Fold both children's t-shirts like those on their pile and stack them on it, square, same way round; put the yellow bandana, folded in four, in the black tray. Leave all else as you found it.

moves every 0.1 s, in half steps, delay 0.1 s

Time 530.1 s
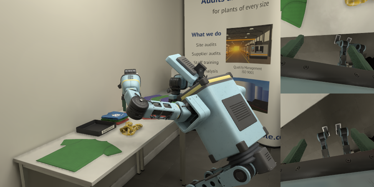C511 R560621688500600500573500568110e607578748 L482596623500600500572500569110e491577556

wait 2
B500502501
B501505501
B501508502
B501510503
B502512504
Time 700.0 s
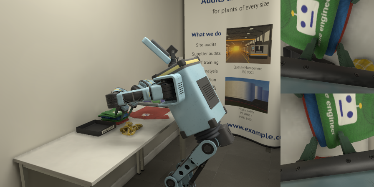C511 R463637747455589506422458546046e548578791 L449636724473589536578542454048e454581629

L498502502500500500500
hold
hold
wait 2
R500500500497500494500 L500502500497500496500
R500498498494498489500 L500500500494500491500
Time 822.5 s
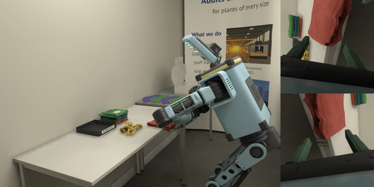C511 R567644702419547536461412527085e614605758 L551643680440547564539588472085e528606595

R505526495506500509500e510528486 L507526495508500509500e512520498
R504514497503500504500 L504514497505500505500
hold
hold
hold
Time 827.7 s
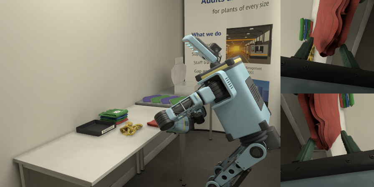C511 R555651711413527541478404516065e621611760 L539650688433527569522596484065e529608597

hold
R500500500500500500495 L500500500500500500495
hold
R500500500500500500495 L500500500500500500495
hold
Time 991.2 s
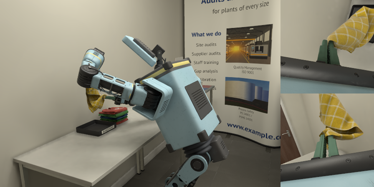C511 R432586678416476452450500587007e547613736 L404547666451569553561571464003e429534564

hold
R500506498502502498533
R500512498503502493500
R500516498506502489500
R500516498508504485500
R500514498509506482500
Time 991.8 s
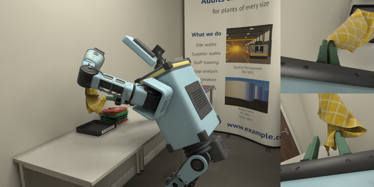C511 R432589677414483452452500588040e547612737 L404547666451569553561571464003e429534564

R502508500510506484500
R509502505510508484500e505498503
R516500510508510485500e511504502
R526498512508510485500e515500506
R531496513506508485500
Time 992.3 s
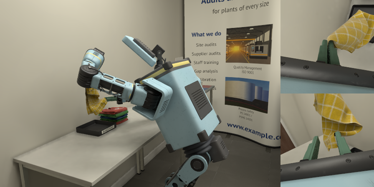C511 R434590678409499458458500591040e549612738 L404547666451569553561571464003e429534564

R529496514506508487500
R522496511505506491500
R513498504
hold
hold
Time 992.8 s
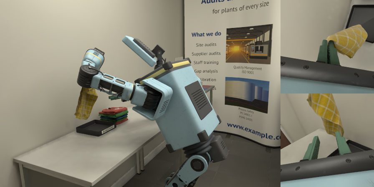C511 R440589681407509463463500593040e552610740 L404547666451569553561571464003e429534564

hold
hold
hold
hold
hold
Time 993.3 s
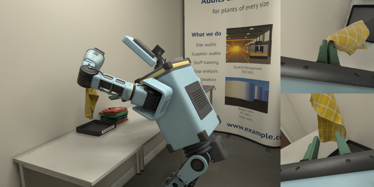C511 R440589681407508463463500593040e552610740 L404547666451569553561571464003e429534564

hold
hold
hold
hold
hold
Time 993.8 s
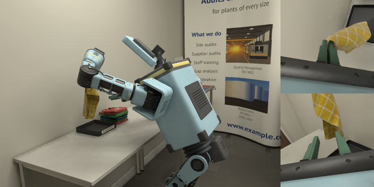C511 R440589681407508463463500593040e552610740 L404547666451569553561571464003e429534564

hold
hold
hold
hold
hold
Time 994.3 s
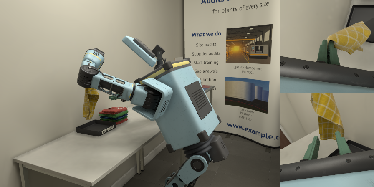C511 R440589681407508463463500593040e552610740 L404547666451569553561571464003e429534564

hold
hold
hold
hold
hold
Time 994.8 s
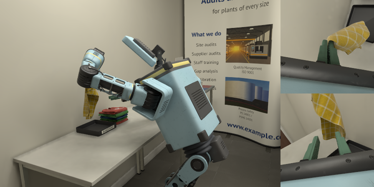C511 R440589681407508463463500593040e552610740 L404547666451569553561571464003e429534564

hold
hold
hold
hold
hold
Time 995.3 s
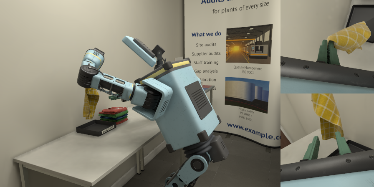C511 R440589681407508463463500593040e552610740 L404547666451569553561571464003e429534564

hold
hold
hold
hold
hold
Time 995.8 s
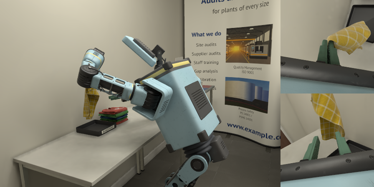C511 R440589681407508463463500593040e552610740 L404547666451569553561571464003e429534564

hold
hold
hold
hold
hold
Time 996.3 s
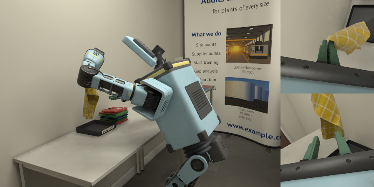C511 R440589681407508463463500593040e552610740 L404547666451569553561571464003e429534564

hold
hold
hold
hold
hold
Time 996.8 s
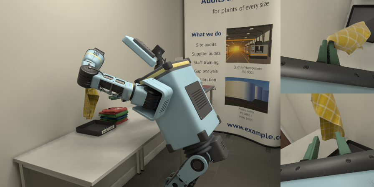C511 R440589681407508463463500593040e552610740 L404547666451569553561571464003e429534564

R500498500500502498500 L500500500500496498500
R500496500 L500500500501494496500
R502496500500504500500 L500500500503490493500
R504496499500504500500 L500502500505488491500
R506494497502506498500 L500500502507486491500
R503492495502506498500 L498500502506484489500
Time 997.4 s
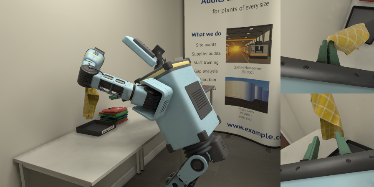C511 R441588681406509466466500594040e552611739 L404547666451571551568568471003e430534566

R503492495500506498500 L498502500508480485500
R506494497500508498500 L500502500509478482500
R506494497502508500500 L500502502509474482500
R506492497500506500500 L500500502509472480500
R504492499500506498500 L498502502511472480500e504492512
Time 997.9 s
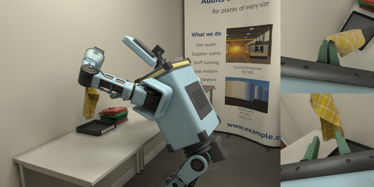C511 R442586680405511472472500596040e550614737 L404547666452574547581558492003e430534569

R504494497500508498500 L498502502511472480500
R505492495502508498500 L500502500511472478500
R506494497502506498500 L500502502511472478500
R504492499500506498500 L498500502513470478500
R504494497500506498500 L500502502511470478500
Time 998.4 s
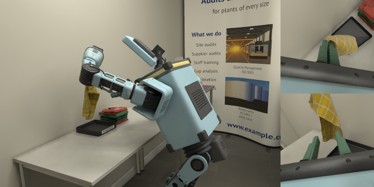C511 R443584679403513478478500598040e547615735 L404548667455579542589540520003e430533572

R505494495500506500500 L500502500511472480500
R504494497502506500500 L500500502511472480500
R502496500 L500500502511470478500
R502498498500502500500 L500502502511470478500
R502500498 L500502502511470482500e503494506
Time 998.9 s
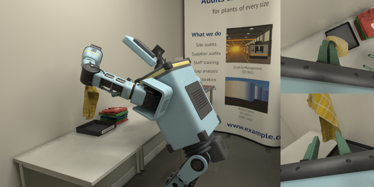C511 R444583679402514483483500598040e545616733 L404548667461583539586518547003e431533576

L498502500510470484500
L500500500508470485500
L500502502506468485500
L500500502508468485500
L500502502508468485500
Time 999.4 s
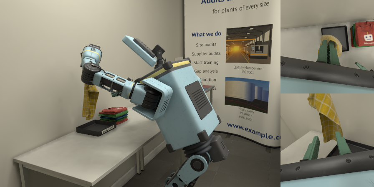C511 R444583679402514483483500599040e545616733 L404548667463586535571502571003e432532579

L500502500508468487500
L500502502506470487500
L500500502506470485500
L500500502508468485500e506492511
L500502502508468485500
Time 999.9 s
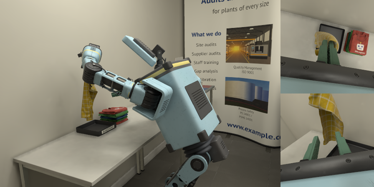C511 R444583679402514483483500599040e545616733 L404549668465589531546488588003e433531582

L500502502508468487500
L500502502508468487500
L500500500508470485500
L502500500508470485500
L502500502506470485500
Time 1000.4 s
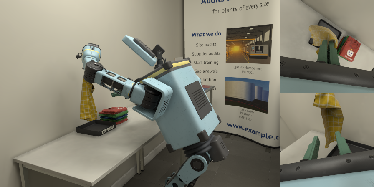C511 R444583679402514483483500599040e545616733 L404549668470591528517476596003e434531585

L500502502506472487500
L500502502506474489500
L500502500505478491500
L500500500505480491500
L500500502505484491500e504494501
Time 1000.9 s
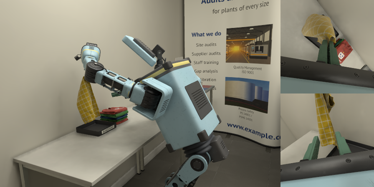C511 R444583679402514483483500599040e545616733 L404549668473593526491471595003e434531587

L500500502503486493500
L500500500503488495500
L502500500501492496500
hold
hold
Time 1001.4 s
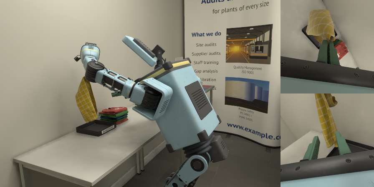C511 R444583678402513483483500599040e545616733 L404549668476594526479469593003e435531587

hold
hold
hold
hold
hold
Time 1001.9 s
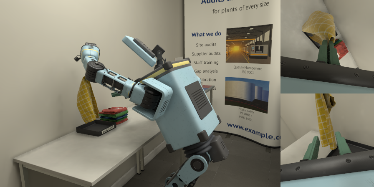C511 R444583679402514483483500599040e545616733 L404549668476594526479469593003e435531587

hold
hold
hold
hold
hold
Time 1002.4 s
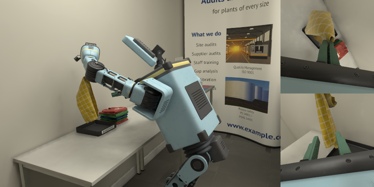C511 R444583679402514483483500599040e545616733 L404549668476594526479469593003e435531587

hold
hold
hold
hold
hold
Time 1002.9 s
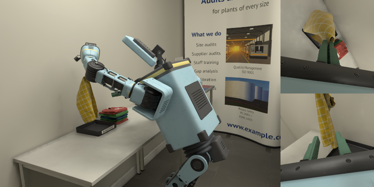C511 R444583679402514483483500599040e545616733 L404549668476594526479469593003e435531587

hold
hold
hold
hold
hold
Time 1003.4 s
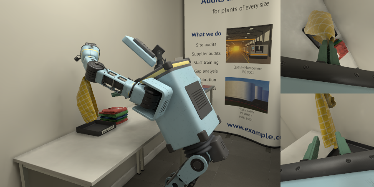C511 R444583679402514483483500599040e545616733 L404549668476594526479469593003e435531587

hold
hold
hold
hold
hold
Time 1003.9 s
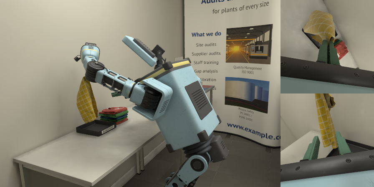C511 R444583679402514483483500599040e545616733 L404549668476594526479469593003e435531587

hold
hold
hold
hold
R494494503500500500492
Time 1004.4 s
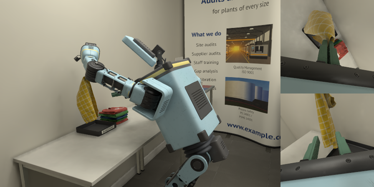C511 R444583679402514483483500599040e545616733 L404549668476594526479469593003e435531587

R487486508500498500500
R480478511500494500500
R472474515500492502500
R464472516500492502500
R462472516498492502500
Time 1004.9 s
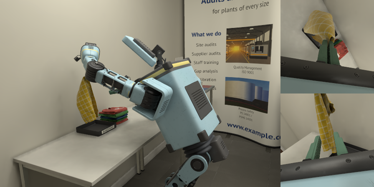C511 R438577682403513478478500598032e541611736 L404549669476594526479469593003e435531587

R460476515498490502500
R458480513499490504500
R456486513500492502500
R455490509500494502500
R450490502500496502500
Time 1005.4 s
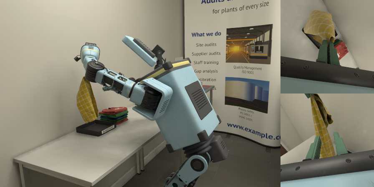C511 R426573685405510471470500596032e536604738 L404549669476594526479469593003e435531587

R444492495498496502500
R442494489498496502500
R445498489500496500500
R456498491500496500500
R470500493
